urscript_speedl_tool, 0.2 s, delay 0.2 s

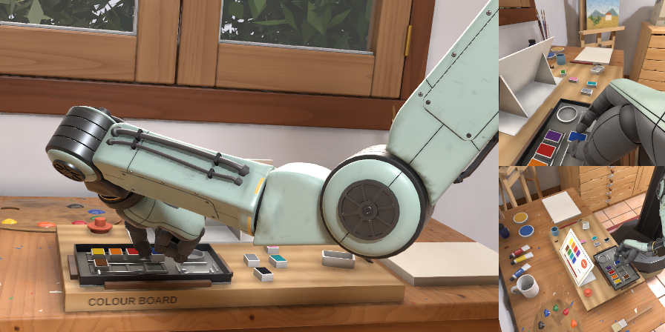R -101 331 1001, -17 81 56, 96 0 29, 5, tips 20 39 148, 21 72 150, 8 54 76, -14 52 68. Base. Camera 397, 2 20 98, 100 -9 0

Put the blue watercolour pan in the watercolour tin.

speedl(in_tool([-0.013, 0.003, 0.020, -0.04, -0.02, 0.08]), a=5)
rq_move(255)
set_thumb([0.000, 0.000, 0.000])
set_index([0.000, 0.000, 0.000])
set_middle([0.000, 0.000, 0.000])
set_ring([0.000, 0.000, 0.000])
set_base([0.000, 0.000, 0.00])
